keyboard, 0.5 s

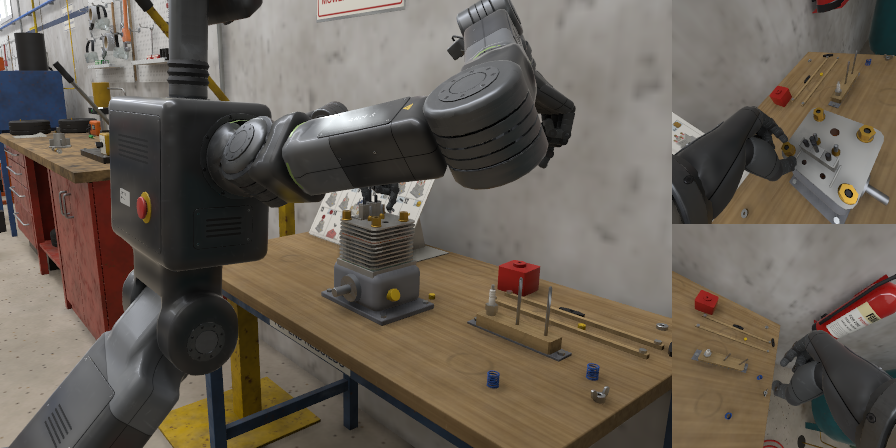R 302 120 870, 0 100 0, 93 0 38, 14, tips 14 27 124, 15 68 125, 7 43 74, -10 40 66, -22 39 59. L 96 267 1233, 2 97 -25, -100 0 -9, 13, tips 15 -27 124, 15 -67 126, 6 -43 69, -10 -41 62, -21 -38 57. Base. Camera 1233, 0 24 97, 100 1 0

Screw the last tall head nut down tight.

R> s1 L> d1 i1 q44 x9 thumb 0 -7 0 index 1 6 0 middle 0 0 4 ring 0 0 4 little 0 -1 2
